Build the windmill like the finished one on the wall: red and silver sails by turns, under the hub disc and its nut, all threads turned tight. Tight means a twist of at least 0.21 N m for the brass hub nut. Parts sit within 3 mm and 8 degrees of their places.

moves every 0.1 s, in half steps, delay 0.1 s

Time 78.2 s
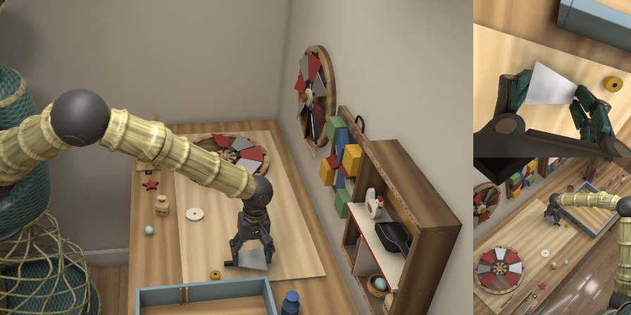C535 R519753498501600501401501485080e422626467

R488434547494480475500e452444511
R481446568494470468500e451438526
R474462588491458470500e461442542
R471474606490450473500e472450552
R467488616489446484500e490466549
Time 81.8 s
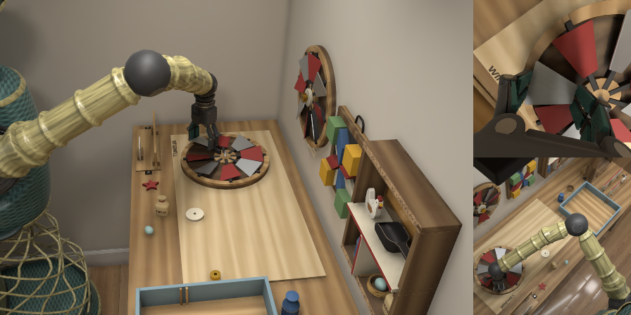C535 R478750636498600501580502440080e449636534

R501508498
R501510498
R500510500498500499500
R499510502
R499510502499500497500
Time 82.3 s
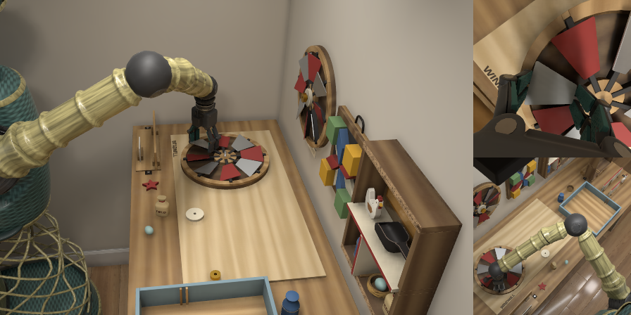C535 R479752636498600500580502440080e449636536

hold
R500500500500500500500
hold
hold
R498500499500500500511
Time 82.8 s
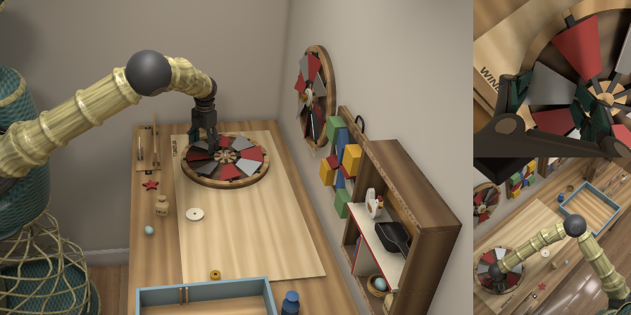C535 R479753636499600500580501440080e449636536

hold
hold
hold
R500496500
R500488500
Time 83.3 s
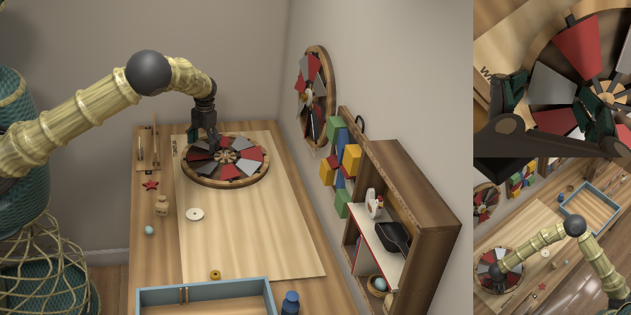C535 R478753636499600500580501440091e449636536

R499476496501496496500
R501468485506490489500
R501464466511480480500e477464442
R500464443511468472500e469458416
R502470420511454468500e466460396
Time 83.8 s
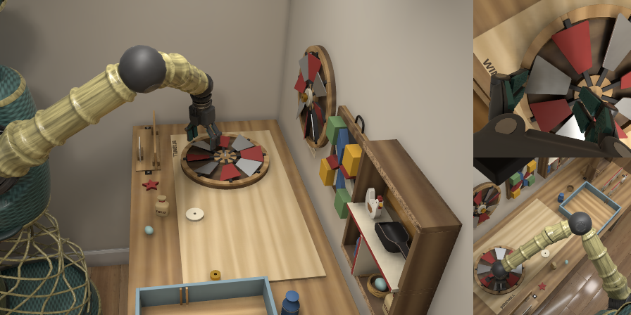C535 R479746630510599506586494449091e443628524

R500476399505440468500e465470378
R499484384494434473500e468486371
R499492379484432480500e471504374
R499498377475432485500e473516379
R499500377472432489500e472522383
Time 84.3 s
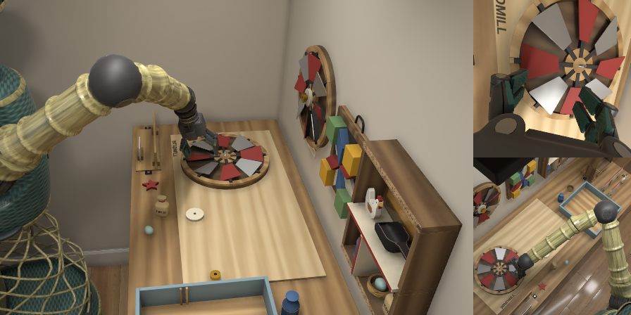C535 R479741601528595515595471507091e434626489

R499500377472432490500e467524385
R500502375469434492500e462528392
R500504375466434495500e461526404
R499506379461436497500e463520422
R499510390458444499500e471512448
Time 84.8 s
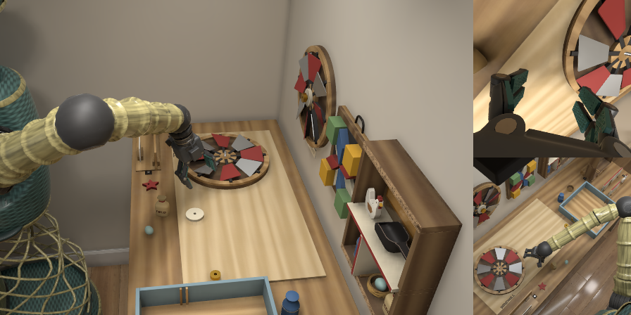C535 R478742566529596507566475570091e424633460

R501518410460454499500e481502475
R502524433466466499500e491498495
R500528456475480500500e503496509
R501526477484490499500e510496514
R501520492
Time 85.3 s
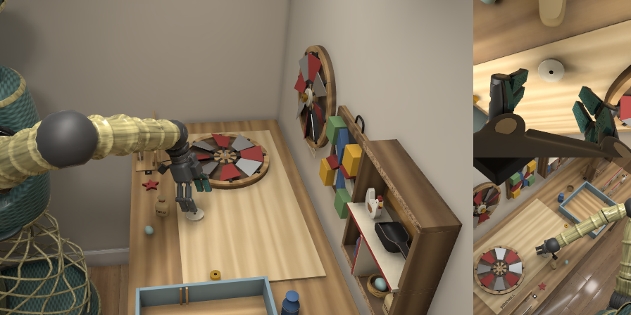C535 R478748547530595489537498593091e422634456

R501514498
hold
hold
hold
R499512502500500500478
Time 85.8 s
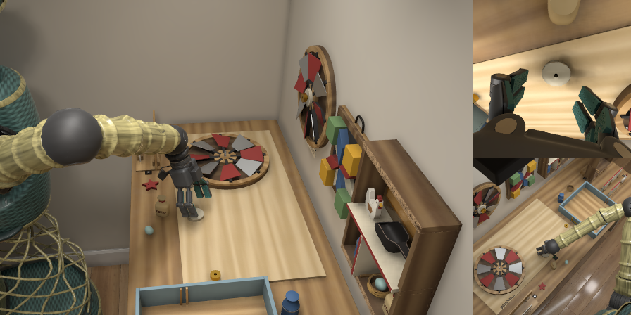C535 R478751546531594488537500593091e423635457

R499526504
R499532502
R500526500
R497518501
R499512502
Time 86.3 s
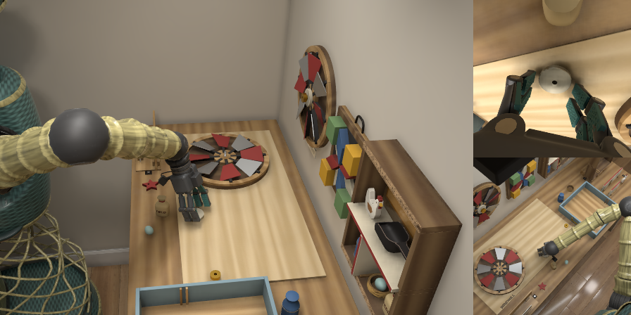C535 R478757546531594488537500593069e426636460

hold
hold
R500502500500500500483
hold
hold
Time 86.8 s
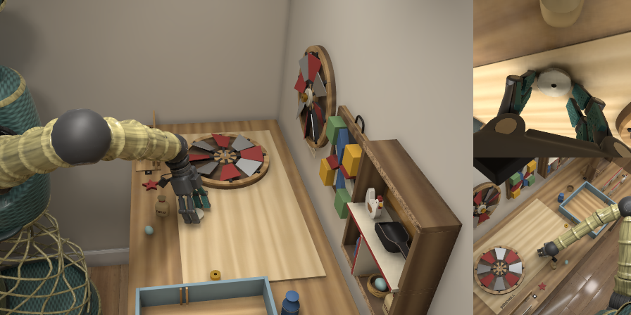C535 R478758547531594488537500593065e426636460

hold
R501504498
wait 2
R501486498e494500492
R502466501e486494487
R502444511504498501500e477486486
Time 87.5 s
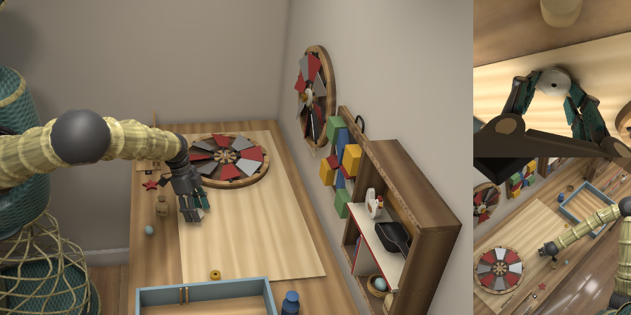C535 R478756546531594488537500593057e425636458

R506434527508496503500e477486488
R513440549512492502500e491492497
R521454570515488501500e509498511
R527470594517484499500
R532484612517480499500
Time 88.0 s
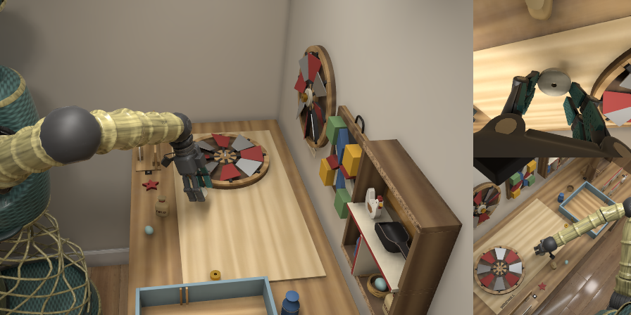C535 R482741559530595500530491595057e425633461

R534492623511480499500e552498579
R536498626507480498500e555498593
R537502627503480497500e554498603
R536502626501482496500e551500612
R536506624495482496500e545500623
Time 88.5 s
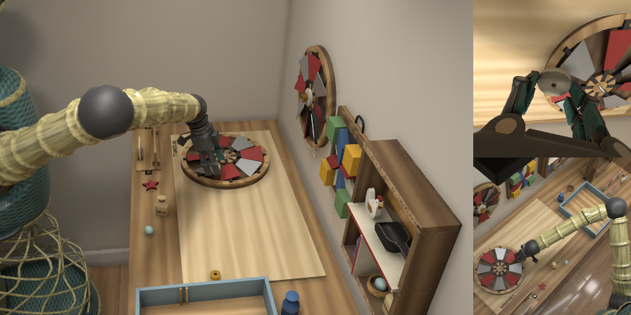C535 R492739593529595511512485598057e439632488

R534510619489484494500e538500631
R529514603485488493500e530502624
R522514579485490495500
R514512553487494496500
R509510530491496497500
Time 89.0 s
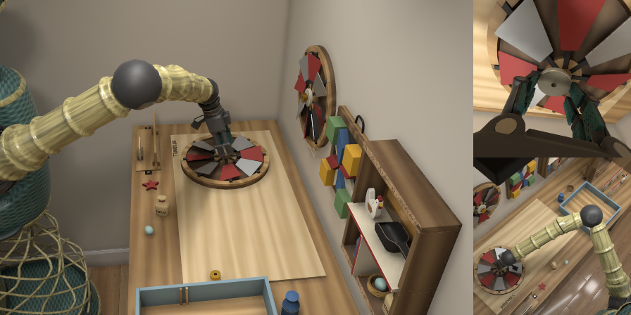C535 R500742620532595503500497600057e446633519

R504506514
hold
hold
hold
hold
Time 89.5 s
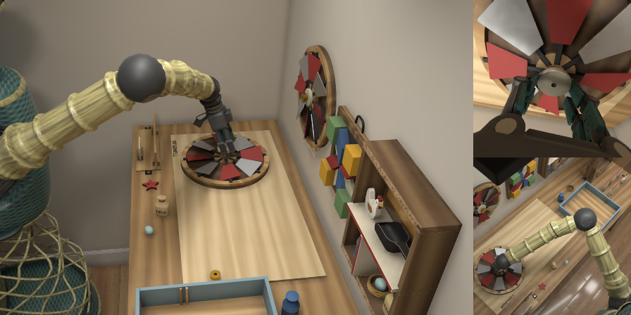C535 R501743622533595501498500600057e447633522

R500504500
R498506499
R498508499
R500508500
R500510500
R499510502
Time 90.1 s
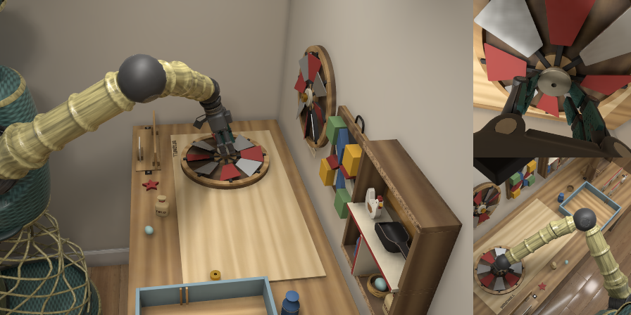C535 R501745622533595501498499600057e447634522

R499508502
R500508500
R498508499
R498510499
R500510500
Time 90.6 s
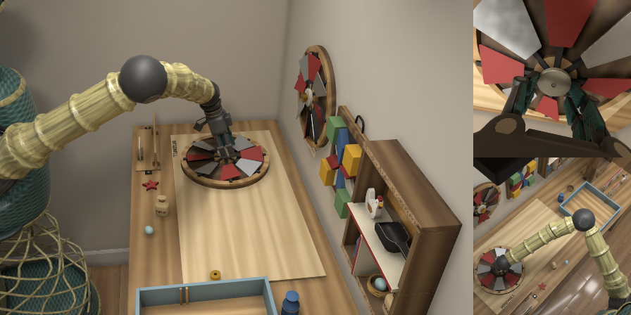C535 R500748622533595501499499600057e448634523

R500508500e506508502
R500508500e504508501
R500508500e503506503
Re501502503
hold
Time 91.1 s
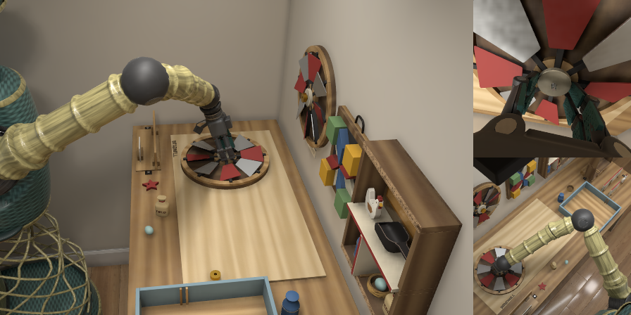C535 R501750622533595501499500600057e449636523

R498500499
hold
R500500500498500499510
hold
R499500502
hold
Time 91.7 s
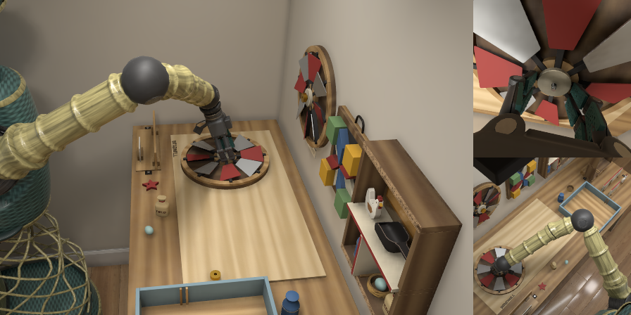C535 R501751622533594500498500600067e449635524

hold
R500492500
R498482499502500501500
R499472491506502502500
R499468478509504503500e495496452
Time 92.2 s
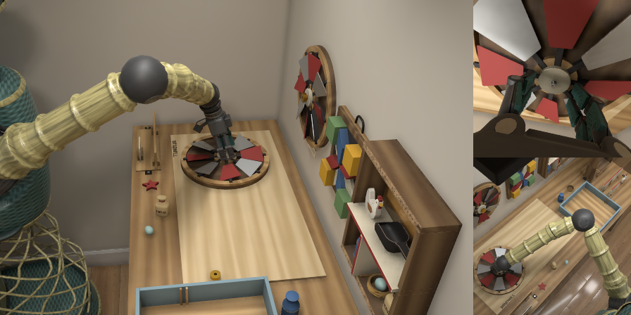C535 R500747622532595502499498600067e448634521

R498470457513508504500e492500423
R496476435518512504500e487502401
R498484413518516504500e480502385
R497488396516520503500e473502381
R496494387511524504500e466502387
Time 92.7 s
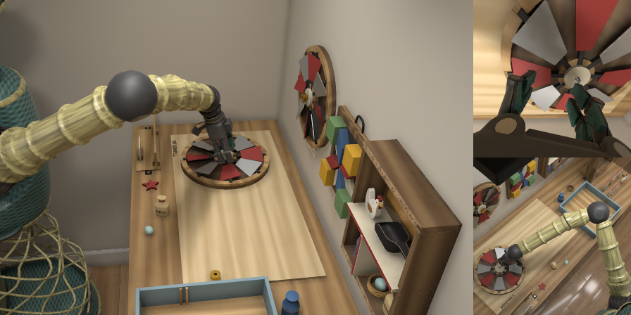C535 R500741601530594512512483598067e443634494

R497496383506526502500e462502399
R497500383501526503500e461506404
R495500382501526503500e459508408
R496500380499526502500e457510409
R496498380499526502500e454514413
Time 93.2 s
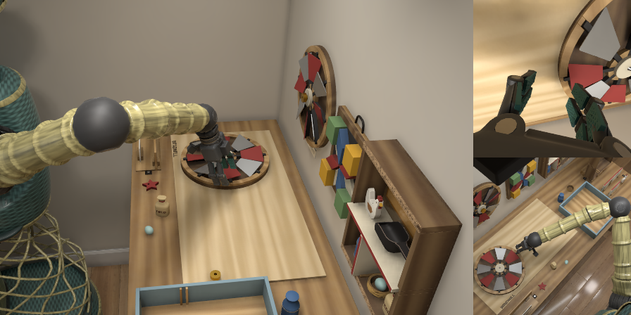C535 R498741569531595509536479591067e431636466

R498500381499528502500e449520413
R498500381499528502500e448524415
R498498381499526502500e446530416
R496498380499526502500e443534418
R496498380497528501500e443542419
